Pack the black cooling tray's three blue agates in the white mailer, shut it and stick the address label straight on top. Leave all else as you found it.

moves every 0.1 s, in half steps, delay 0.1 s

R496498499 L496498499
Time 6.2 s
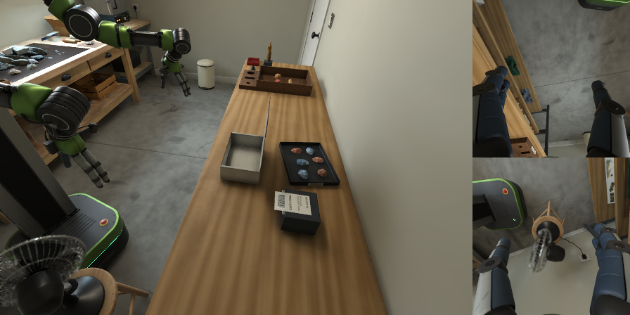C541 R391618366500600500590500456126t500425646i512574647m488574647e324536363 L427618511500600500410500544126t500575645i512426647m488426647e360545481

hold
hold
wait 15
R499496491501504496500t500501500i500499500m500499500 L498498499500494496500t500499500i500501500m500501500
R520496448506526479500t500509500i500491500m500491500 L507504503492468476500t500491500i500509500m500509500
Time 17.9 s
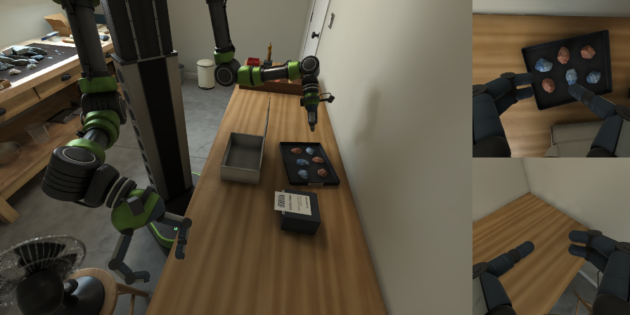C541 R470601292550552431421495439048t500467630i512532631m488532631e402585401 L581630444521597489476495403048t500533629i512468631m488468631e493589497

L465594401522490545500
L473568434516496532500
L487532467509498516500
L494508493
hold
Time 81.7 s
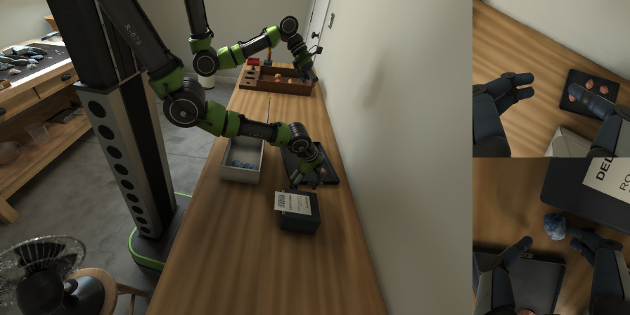C541 R567654387505599488404501472059t500461646i512536648m488537647e467567382 L580593485549586512524500403047t500533630i512468631m488469631e468575487

R512514502
R518506509502500501500
R522500510
R524498511502498501500
R526498512502498501500
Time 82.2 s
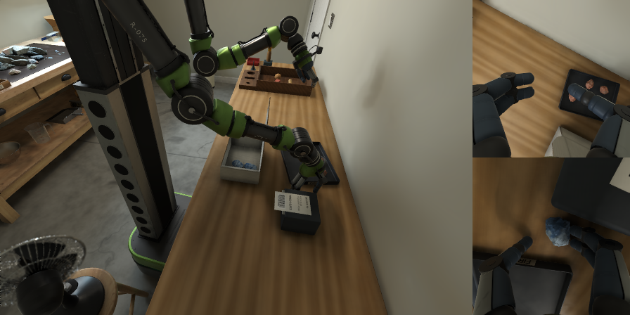C541 R571656388504599489404501472059t500461646i512537648m488537647e474564383 L580593485549586512524500403047t500533630i512468631m488469631e468575487

R524500511
R526498512504500500500
R524498511
R522498510502498501500
R514498508
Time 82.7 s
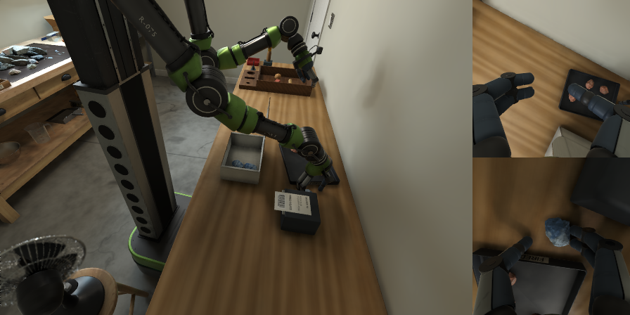C541 R576657390504599491404501471059t500461646i512537648m488537647e483558384 L580593485549586512524500403047t500533630i512468631m488469631e468575487

hold
hold
hold
hold
hold
R494484498t500497495i500503493m500502494
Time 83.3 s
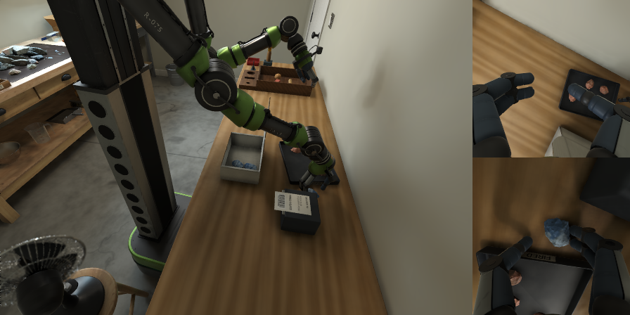C541 R578657391503599491405500470059t500461646i512537648m488537647e486556384 L580593485549586512524500403047t500533630i512468631m488469631e468575487

R493468497502500501500t500506484i500495482m500495484
R490454492506500502500t500503496i500503499m500502500
R492446488510500502500t500499498i500504498m500502498
R494442483514500503500t500502495i500500495m500499495
R496444482513500505500t500506496i500494495m500494495
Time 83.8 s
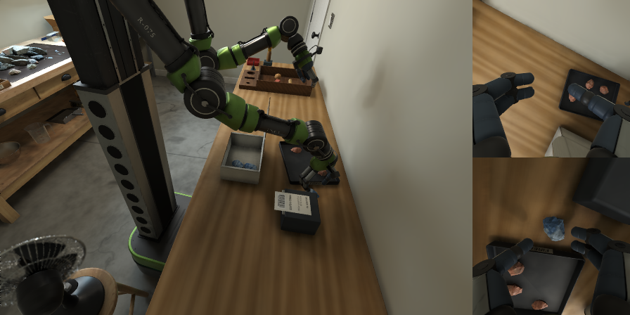C541 R577648390502600495405501470056t500463637i512537640m488536639e478561382 L580593485549586512524500403047t500533630i512468631m488469631e468575487

R499460487511500504500t500501497i500500497m500500497
R500478494t500500499i500500499m500500499
Rt500505498i500496498m500496498
Rt500500499i500501500m500500499
Rt500505498i500496499m500496499
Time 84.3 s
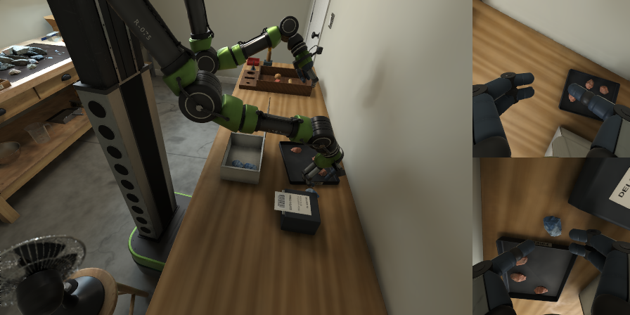C541 R577643388500600500405500470047t500469633i512533635m488532634e477562381 L581593485549586512524500403047t500533630i512468631m488469631e468575487

Rt500498497i500500496m500500496
R496508499t500502499i500498499m500498499e504508501 L496508499e504510500
R496526499t500507497i500495498m500495498e504524501 L498524499e504526500
R496542499t500498499i500501498m500501499e504540501 L498542499e504542501
R498548499m500502498e504548501 L498548499e504550500
R500540500e504544501 L498542499e504546500
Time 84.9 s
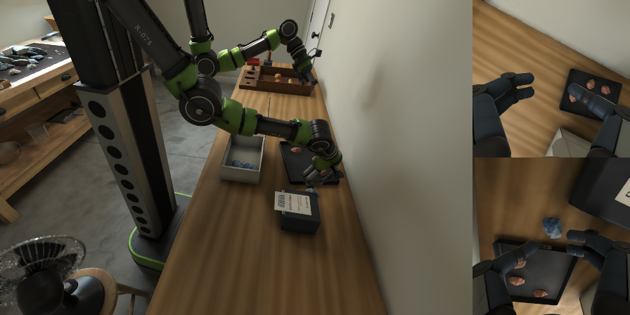C541 R577647388500600500405500470039t500473630i512529632m488529632e477565381 L580597485549586512524500403047t500533630i512468631m488469631e468579487

R498524499e504528501 L498524499e504530500
hold
L496500499
hold
hold
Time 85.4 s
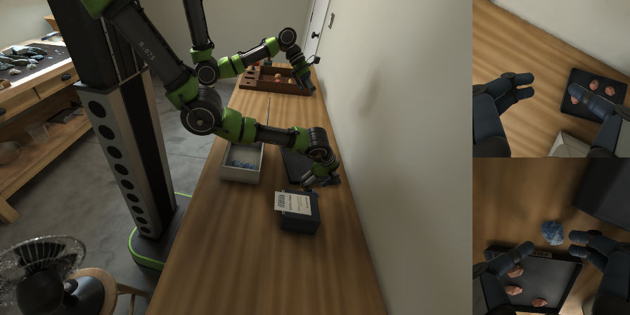C541 R577652388500600500405500470048t500467630i512532631m488532631e477572381 L580603485549586512524500403047t500533630i512468631m488469631e468585487

hold
R498518499500502500500
R499536497
R498544499
R498538499
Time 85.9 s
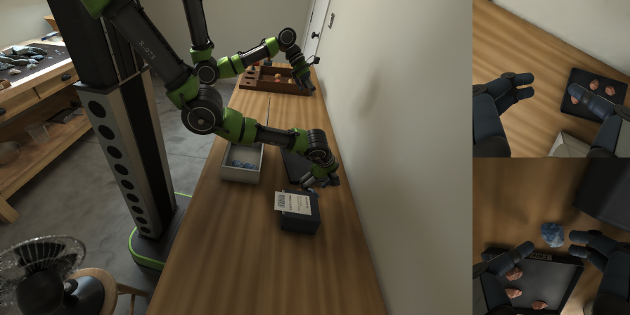C541 R577656388500600500404500471048t500467630i512532631m488532631e479570381 L580603485549586512524500403047t500533630i512468631m488469631e468585487

R498528499
R498520499
R496512499
hold
hold
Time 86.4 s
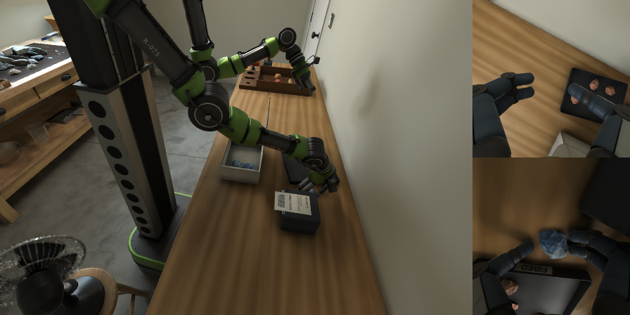C541 R577661388500600500404500471047t500467629i512532631m488532631e482568381 L580603485549586512524500403047t500533630i512468631m488469631e468585487

hold
R496502499499500502500
R496504499t500499500
R496506499
hold
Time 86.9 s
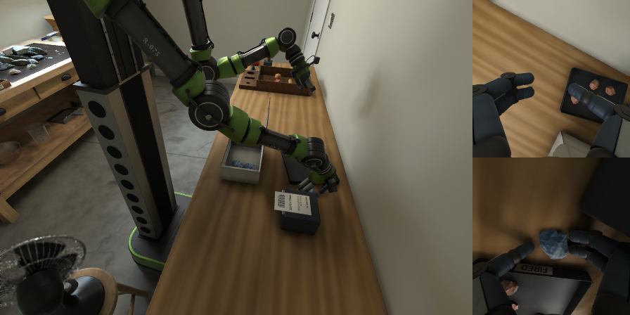C541 R577662388500600500404500471047t500468629i512532631m488532631e482568381 L580603485549586512524500403047t500533630i512468631m488469631e468585487

hold
R496504499t500498501
hold
Rt500503501i500495500m500496500
R496500499t500504501m500495500
R496498499i500495500
Rt500504500i500495500m500495500
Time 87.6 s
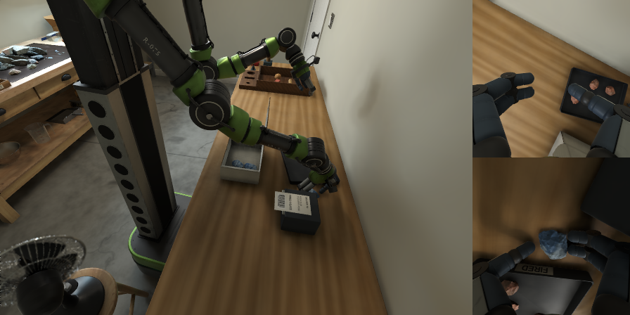C541 R578661388500600500404500471042t500470629i512529631m488529630e483568381 L580603485549586512524500403047t500533630i512468631m488469631e468585487

Rt500505500i500495500m500495500
Ri500495500m500495500
R494498500t500504500i500495500m500495500
Rt500502499i500499499m500499499
Rt500503499i500498499m500498499
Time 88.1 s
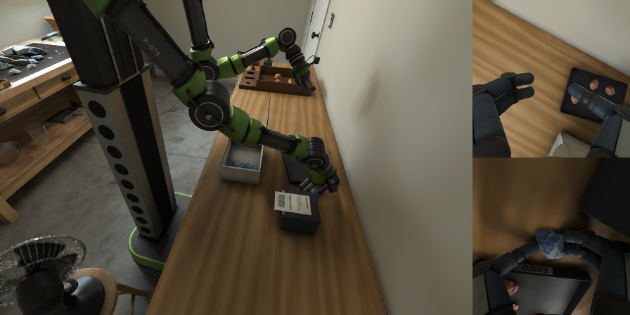C541 R577661388500600500404500471034t500473629i512524631m488524631e482568381 L580603485549586512524500403047t500533630i512468631m488469631e468585487

Rt500505498i500497499m500497499
R498498499
R498496499
hold
hold
hold
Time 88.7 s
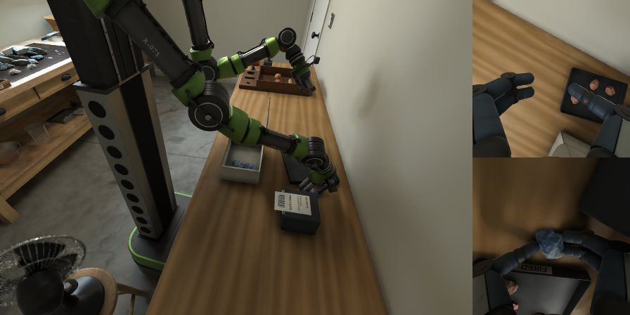C541 R577661388500600500404500471031t500475629i512523631m488524631e482568381 L580603485549586512524500403047t500533630i512468631m488469631e468585487

R498496499
hold
hold
hold
R498496499
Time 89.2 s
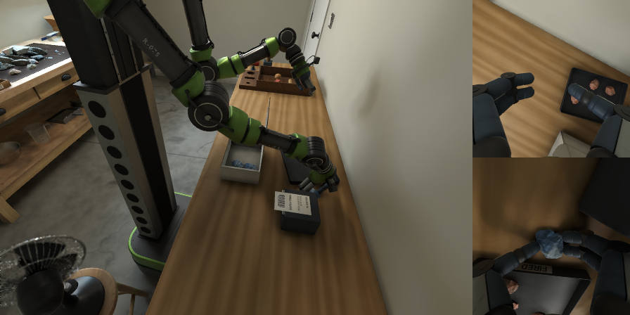C541 R577661388500600500404500471030t500476628i512523631m488523631e482568381 L580603485549586512524500403047t500533630i512468631m488469631e468585487

hold
hold
Rt500502500i500497499m500497499
hold
R498496499
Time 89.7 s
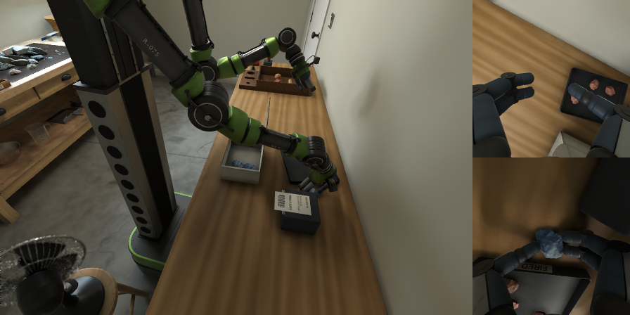C541 R577660388500600500404500471029t500476628i512523631m488523630e482568381 L580603485549586512524500403047t500533630i512468631m488469631e468585487

Ri500497499m500497499
hold
hold
R496496500
Rt500503500
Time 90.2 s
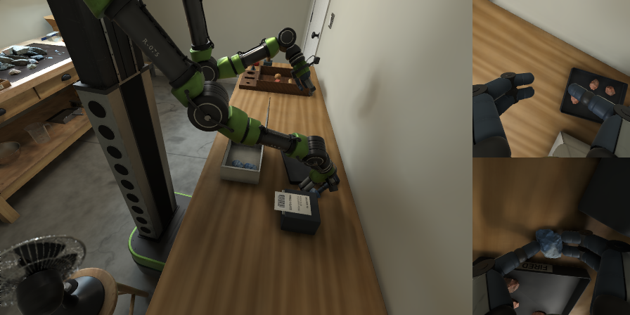C541 R577660388500600500404500471028t500476629i512522630m488522630e481569381 L580603485549586512524500403047t500533630i512468631m488469631e468585487

R496494499
R498490499i500497499
R498484499t500503499m500497499
R498474499t500503499i500497500
R496464500t500503499i500497500m500497500
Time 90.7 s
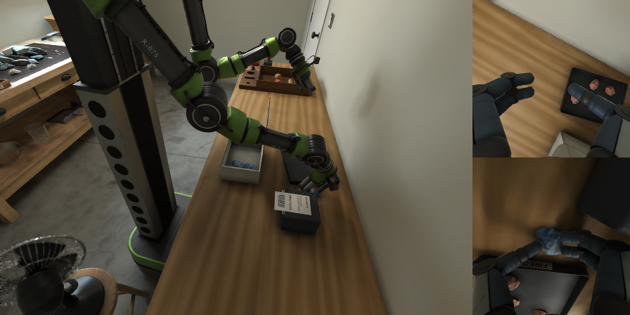C541 R577658388500600500404500471023t500479629i512519630m488520629e480570381 L580603485549586512524500403047t500533630i512468631m488469631e468585487

R498452499t500504501i500496501m500496501
R498442499i500496501
R498440499t500503501i500496501m500496501
R498456499t500504500i500495500m500496500
Rt500505500i500495500m500495500
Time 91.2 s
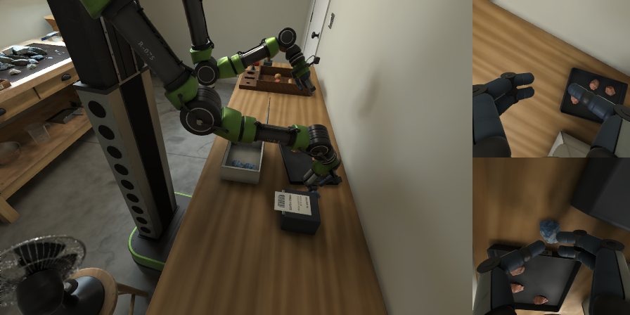C541 R577648388500600500404500471014t500484629i512514631m488515630e476572381 L580603485549586512524500403047t500533630i512468631m488469631e468585487

Ri500495500m500495500
Rt500504500i500495500m500495500
Rt500505500i500495500m500495500
Ri500495500m500495500
R498496499t500494500i500508500m500507500
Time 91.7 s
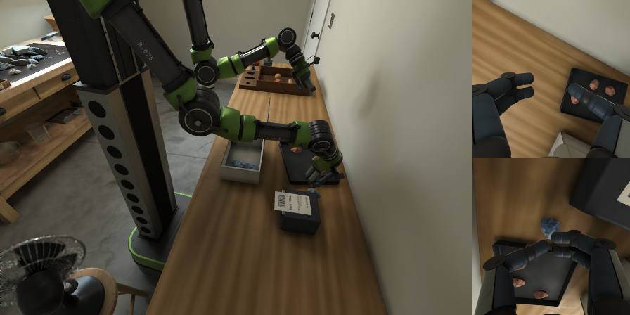C541 R577646388500600500404500471001t500490629i512508631m488509630e476572381 L580603485549586512524500403047t500533630i512468631m488469631e468585487

R496486499t500484500i500518500m500517500
R496480499501500498500t500478500i500520500m500522500
Rt500482500i500519500m500519500
R496492499t500489500
hold
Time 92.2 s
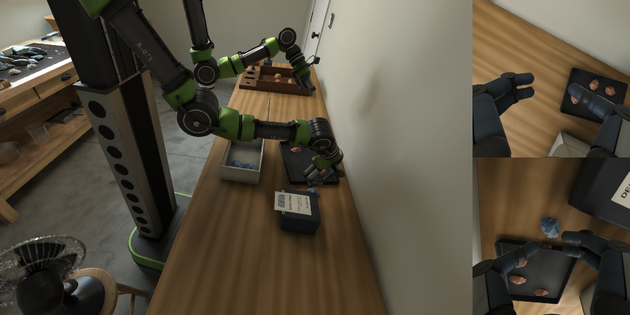C541 R577644388500600500404500471041t500470629i512527631m488528631e474573380 L580603485549586512524500403047t500533630i512468631m488469631e468585487

hold
hold
Ri500501500
R497498501
hold
R499498502
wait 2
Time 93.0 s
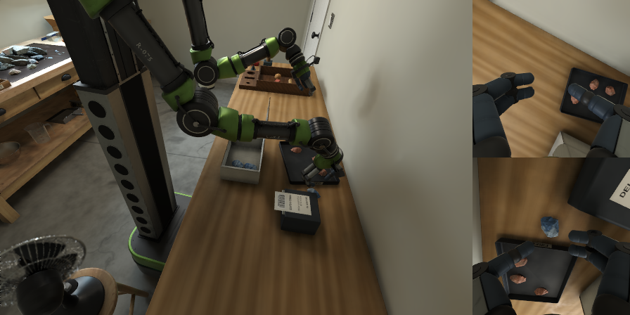C541 R577644388500600500404500471048t500467629i512532631m488532631e474573380 L580603485549586512524500403047t500533630i512468631m488469631e468585487

hold
R501526498499506502500
R503552497499512502500
R505568498499514502500
R503568497499512502500
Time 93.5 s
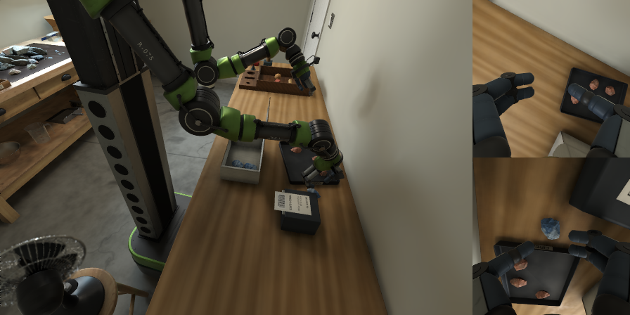C541 R578649388499600500403499475048t500467629i512532631m488532631e478571381 L580603485549586512524500403047t500533630i512468631m488469631e468585487

R501556498
R499546497
R496532499
R496522499
hold
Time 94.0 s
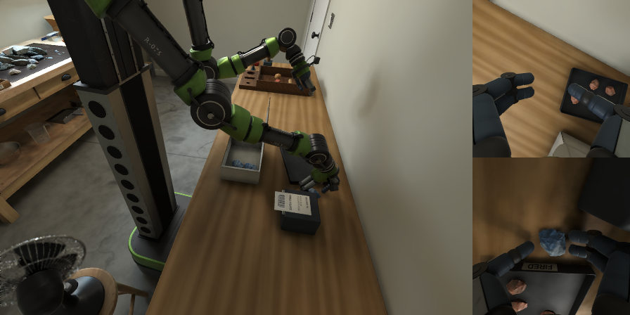C541 R578661387498600500402498479048t500467629i512532631m488532631e484567381 L580603485549586512524500403047t500533630i512468631m488469631e468585487

hold
hold
hold
Rt500504501i500495500m500495500
hold
R496500499t500504501i500495500m500495500
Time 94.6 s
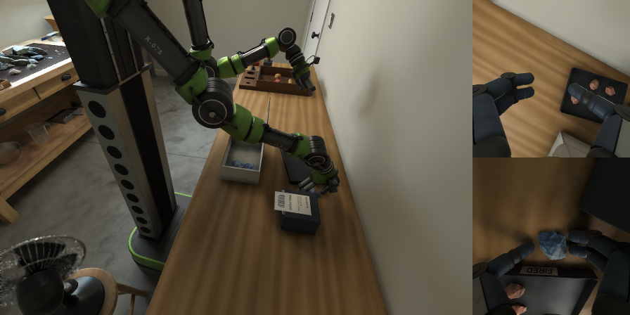C541 R578661387499600500402499479046t500468629i512531631m488531631e484566381 L580603485549586512524500403047t500533630i512468631m488469631e468585487

Rt500505500i500495500m500495500
Rt500505500i500495500m500495500
Rt500505500i500495500m500495500
Rt500501500i500495500m500498500
Rt500502499i500498499m500498499
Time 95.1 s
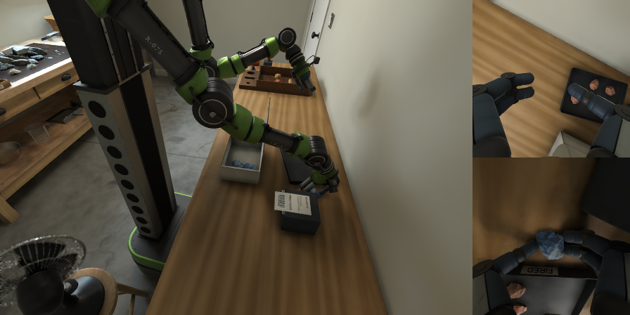C541 R578661387499600500402499479033t500473629i512523631m488524631e484566381 L580603485549586512524500403047t500533630i512468631m488469631e468585487

Rt500504498i500498498
Ri500498498m500497498
Rm500497499
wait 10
R496498500
hold
hold
